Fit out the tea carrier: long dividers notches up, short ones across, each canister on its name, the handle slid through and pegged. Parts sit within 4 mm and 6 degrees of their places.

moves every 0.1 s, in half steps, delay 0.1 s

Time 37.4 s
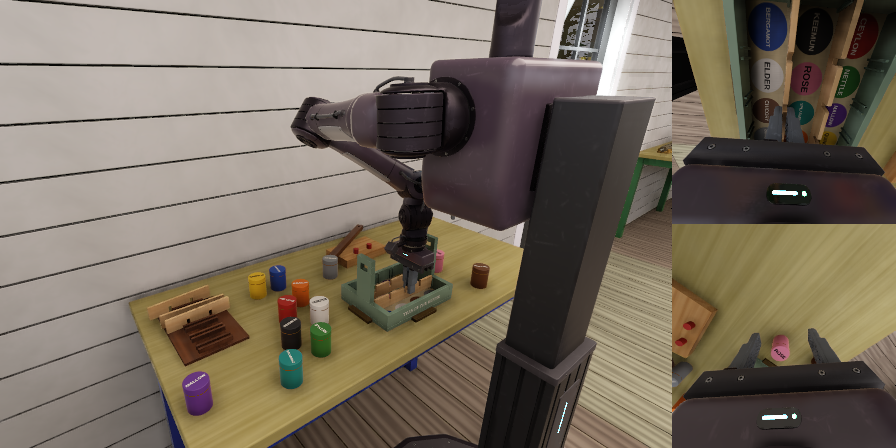C522 R586609536500600500599500490068e654511531 L550636469500600500441500581005e490524463

L501508498
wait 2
L501500498
L501500498500500500500
hold
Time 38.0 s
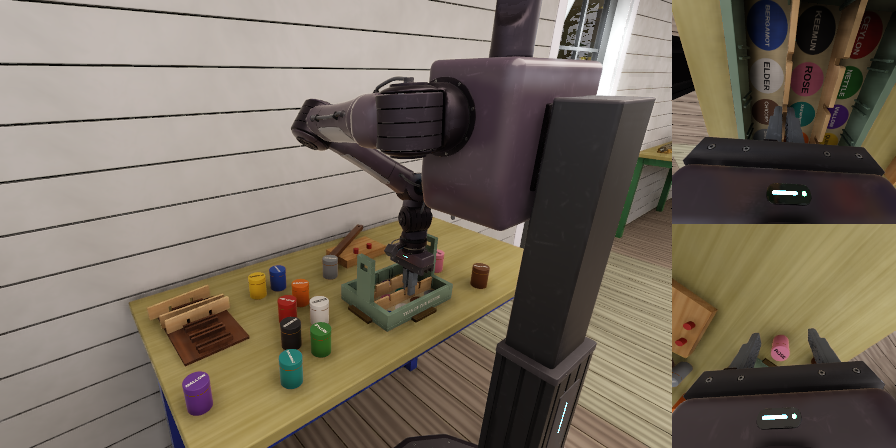C522 R586609536500600500599500490068e654511531 L550637469500600500441500581005e490525463

hold
L499500497500500500510
hold
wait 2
L501498498
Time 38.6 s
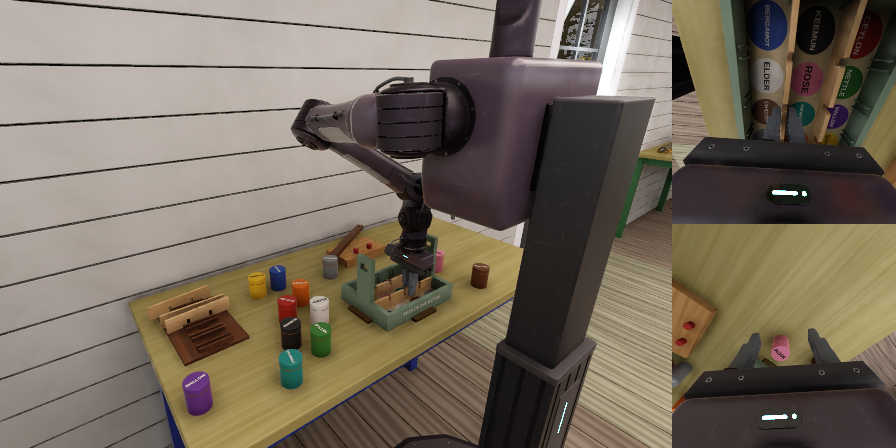C522 R586609536500600500599500490068e654511531 L550637469500600500441500581015e490525463

L499474497
L494446498
L465440508
L433450519500498500500
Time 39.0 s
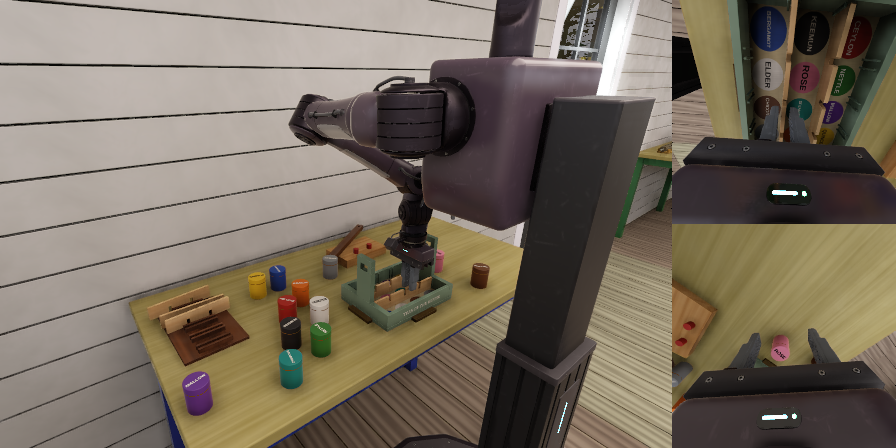C522 R586609536500600500599500490068e654511531 L550631469500600500441500581015e488522462

L411472526e439454453
L399492528500498500500e444464451
L399500530
L398500531500498500500
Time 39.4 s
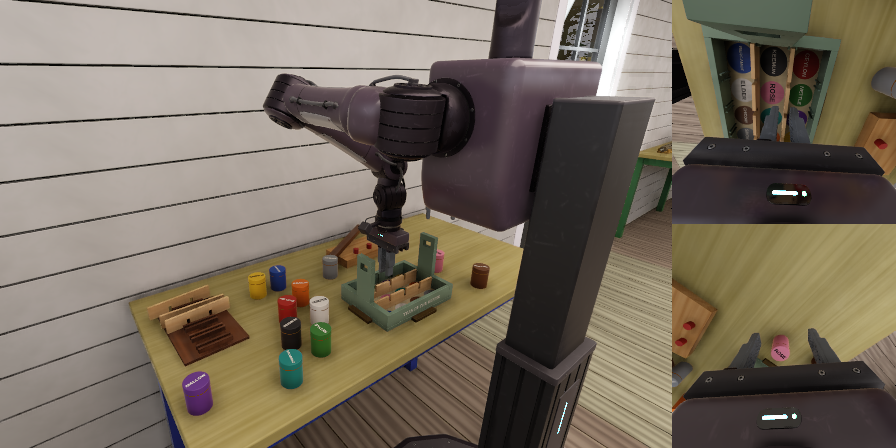C522 R586609536500600500599500490068e654511531 L531624475500600500440500580015e475512452

L396500531e453504443
L395500528500498500500e456508442
L394502515e457512439
L392500503501498503500e462510438
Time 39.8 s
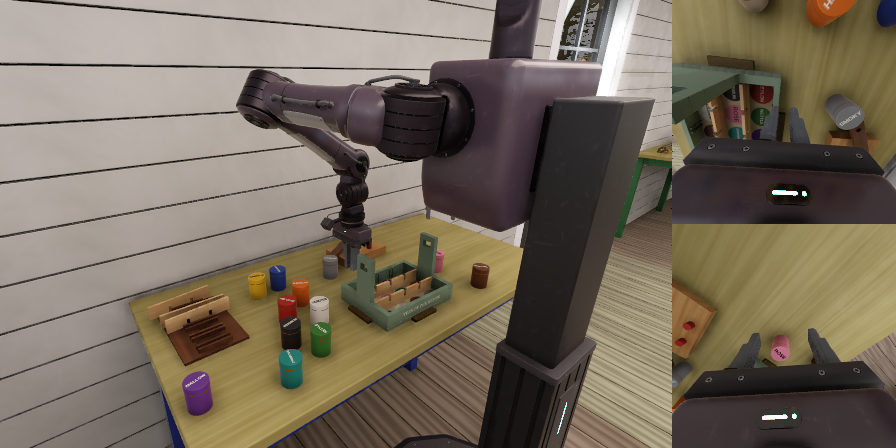C522 R586609536500600500599500490068e654512531 L508624481501600500439501580015e465511440

L396502486e463514430
L398500469500498500503e467512425
L401500457500498500500e471510420
Re500504500 L402500454502498501500e474510417
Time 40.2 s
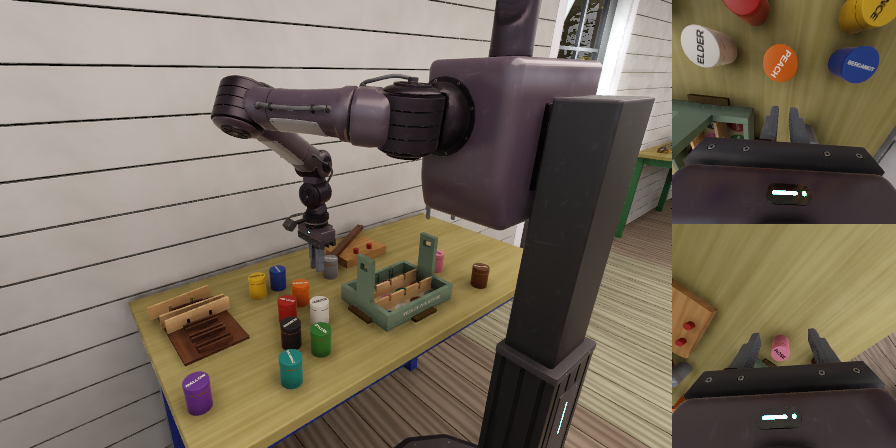C522 R586609536500600500599500490068e654511531 L485624479500600500438500579015e457514424

L404500450
L404500450500498500500
L404502450e491512434
L404500448499498502500
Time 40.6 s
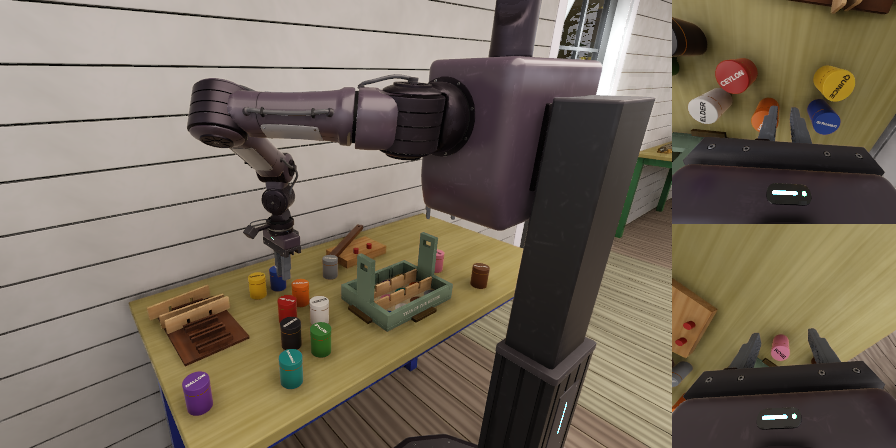C522 R586609535500600500599500490068e654512531 L463624468500600500437500578018e453514406

L405500446
L404500450500498500500
L405500451500498500500
L405500451
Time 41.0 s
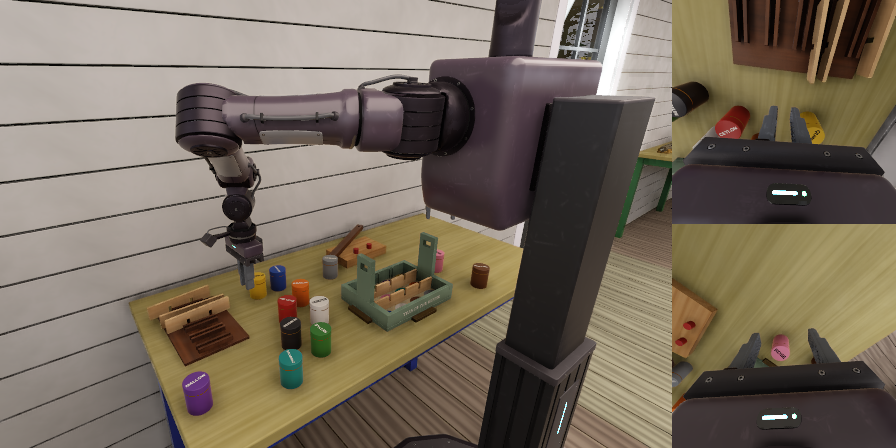C522 R586609536500600500599500490068e654512531 L441624456500600500436500577018e453516394

L404500450501498503500
L404500450
L405502451500498500500
L409504452
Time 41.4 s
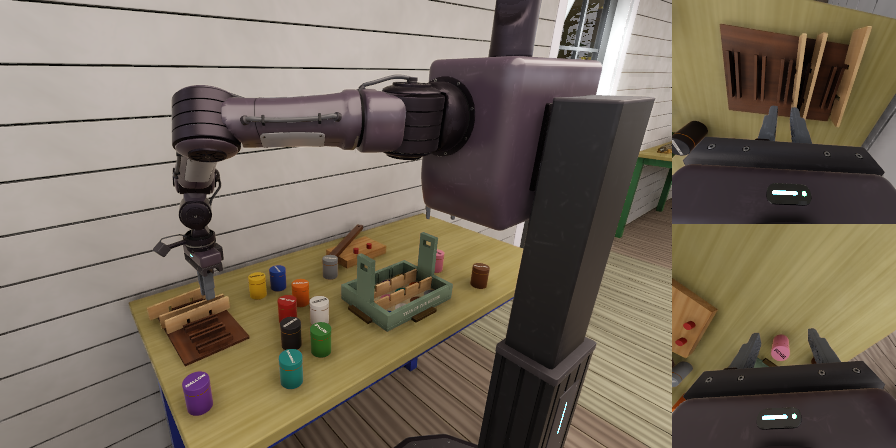C522 R586609536500600500599500490068e654512531 L420624445500600500435499576018e453517390

L432518465499498502500
L463534479
L487528491
hold
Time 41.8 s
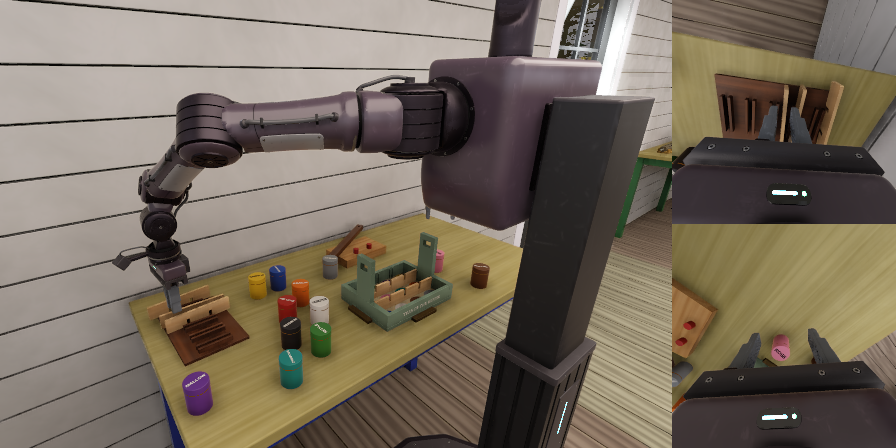C522 R586609536500600500599500490068e654512531 L405629437500600500434500576018e453520395

L502500501
hold
hold
hold
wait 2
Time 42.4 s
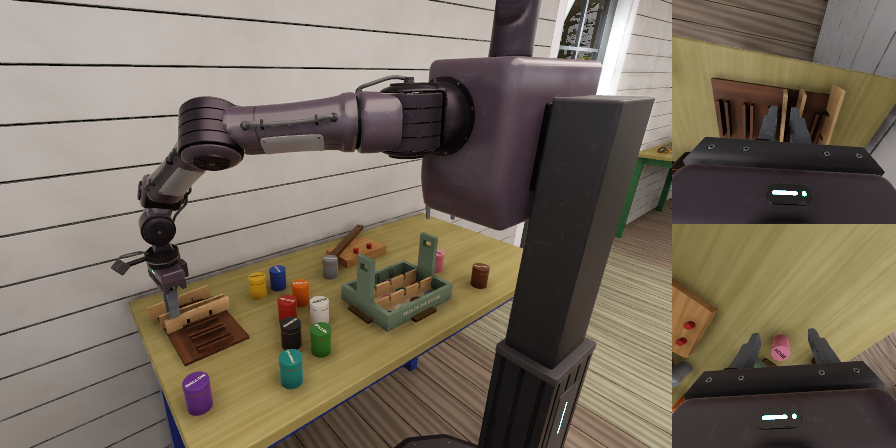C522 R586609536500600500599500490068e654512531 L404630437500600500434500575018e453521395

hold
L503500499
hold
L502500501
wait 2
L503514499
L502530501501500498500
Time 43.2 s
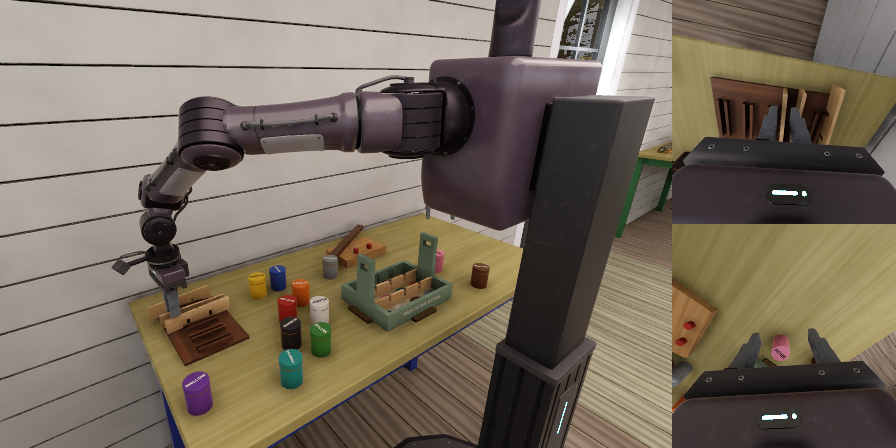C522 R586609536500600500599500490068e654512531 L404630437500600500434500575018e453521395

L502538501
L500534500
L501520498
L501506498
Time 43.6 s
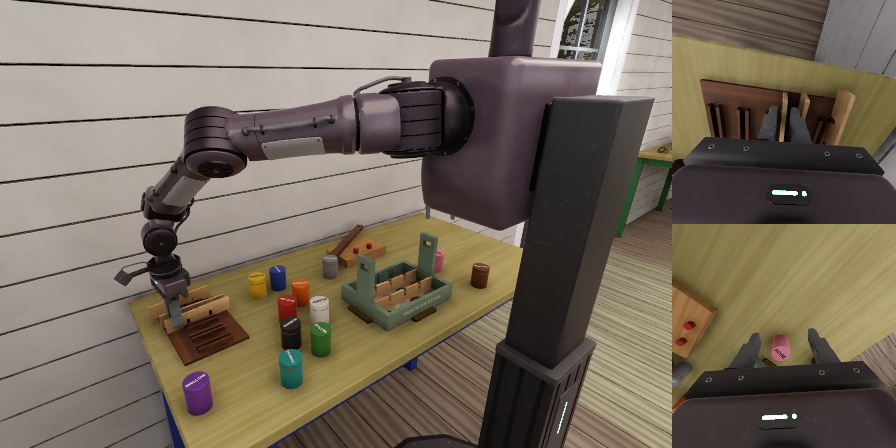C522 R586609536500600500599500490068e654512531 L404637437501600500434500575018e453525399

hold
L503500499500500500497
L503500499500500500496
hold
hold
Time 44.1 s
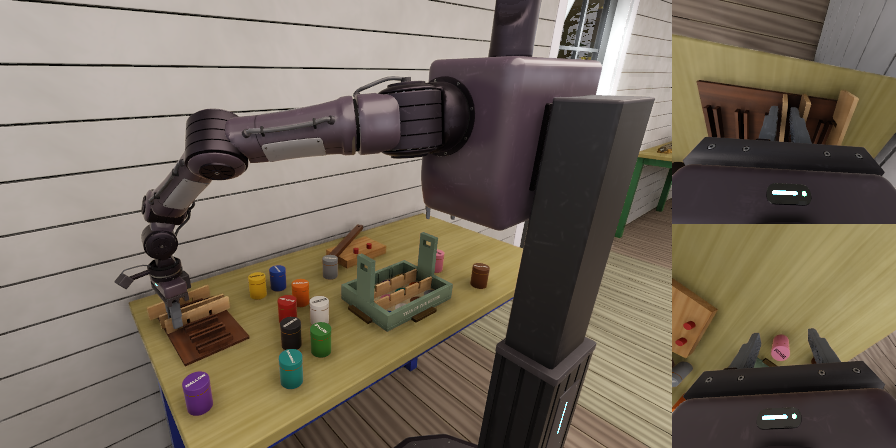C522 R586609536500600500599500490068e654512531 L404638437500600500434500575014e453526399

L501500498500500500497
hold
L503500499500500500497
hold
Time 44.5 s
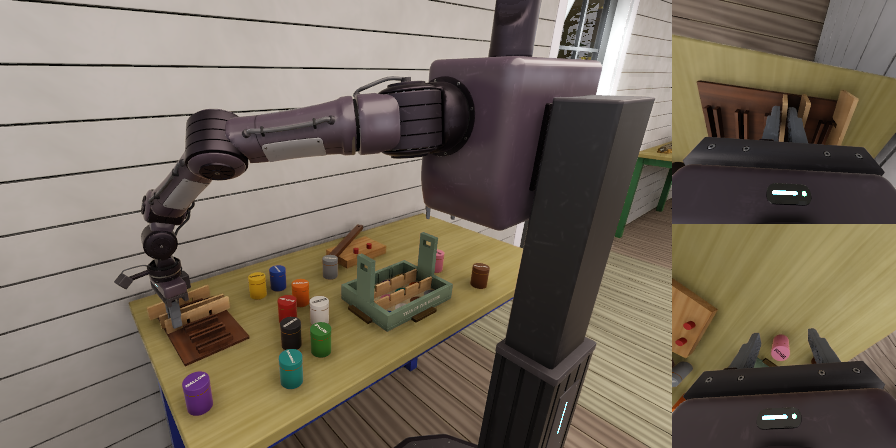C522 R586609536500600500599500490068e654512531 L404638437501600500434500575006e453526399

L502498501500500500497
hold
L501500498
L501500498499500502509
hold
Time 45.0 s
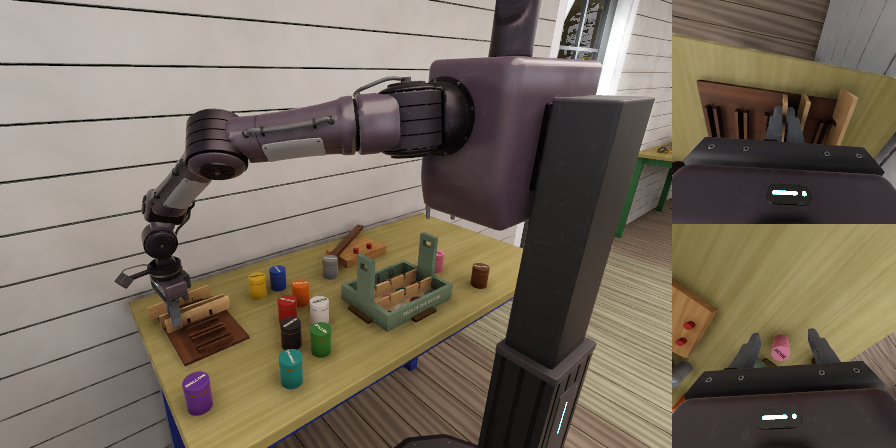C522 R586609536500600500599500490068e654512531 L404638438501600500434500575005e453526400

hold
hold
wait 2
L501500498500500500490
L501496498
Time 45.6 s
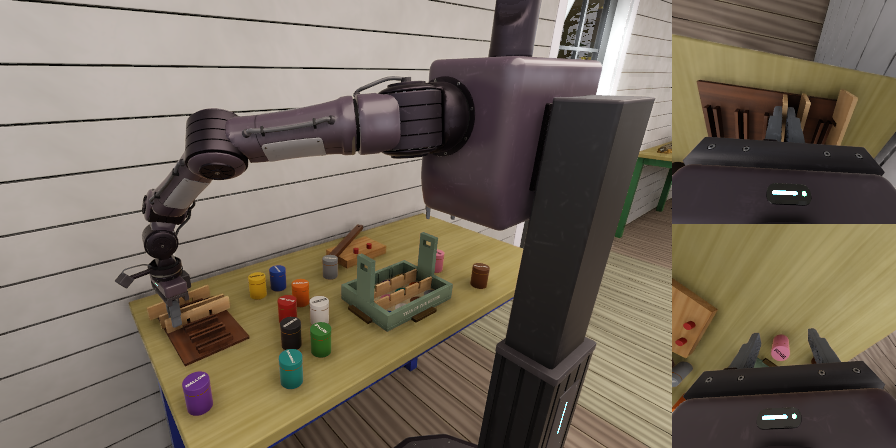C522 R586609536500600500599500490068e654512531 L404638438500600500434500575005e453526399

L503470499
L508440501
L526428510502508501500
L550436521500518500500
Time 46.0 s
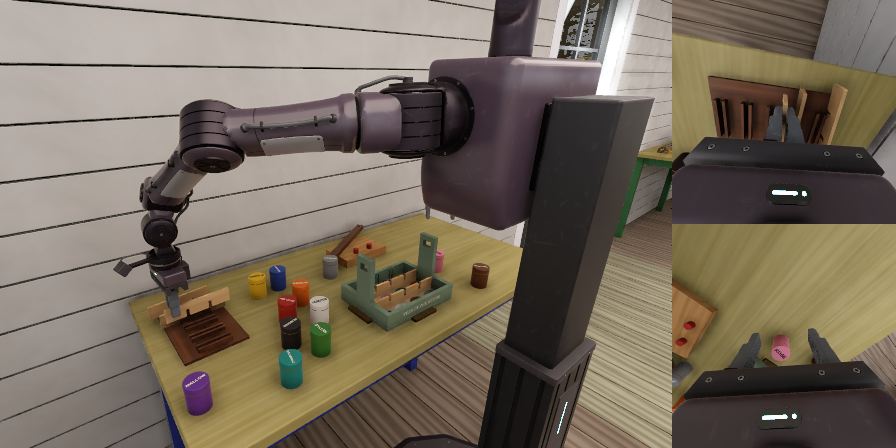C522 R586609536500600500599500490068e654512531 L405629438500600500435500576005e453522396

L573462534498526499500
Re496500500 L590486545501534498500e500484494
L597496548501536498500e497486501
L598498546500536500500e498490510
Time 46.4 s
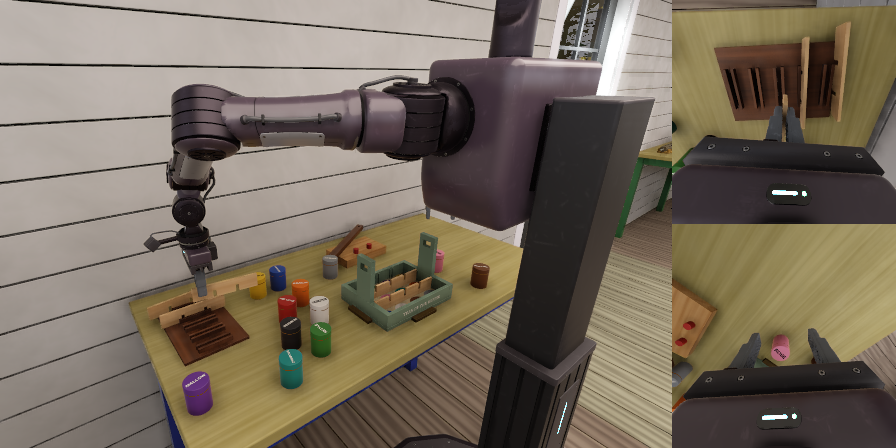C522 R586609536500600500599500490068e654512531 L422622447500600500453500588005e453516390

L600498547500538500500
L600500547500538500500
L600500547501536498500
L599498549501536498500
